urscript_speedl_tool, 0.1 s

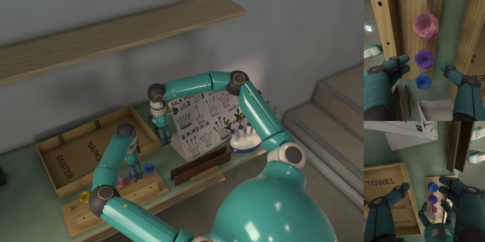R -99 977 908, 0 100 0, 48 0 -88, 59, tips 0 -39 145, 12 37 146, -12 37 146. L -214 1074 804, 0 100 0, -48 0 88, 60, tips 0 39 145, 12 -38 147, -12 -38 146. Base. Camera 1159, -1 70 72, 100 1 0

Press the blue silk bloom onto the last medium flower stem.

speedl(in_tool([0.000, 0.000, 0.000, 0.00, 0.00, 0.00]), a=5) # right
rq_move(134) # right
set_thumb([0.000, 0.000, 0.000]) # right
set_index([0.000, 0.000, 0.000]) # right
set_middle([0.000, 0.000, 0.000]) # right
speedl(in_tool([0.006, 0.004, 0.063, 0.00, 0.00, 0.00]), a=5) # left
rq_move(133) # left
set_thumb([0.000, 0.000, 0.000]) # left
set_index([0.000, 0.000, 0.000]) # left
set_middle([0.000, 0.000, 0.000]) # left
set_base([0.000, 0.000, 0.00])
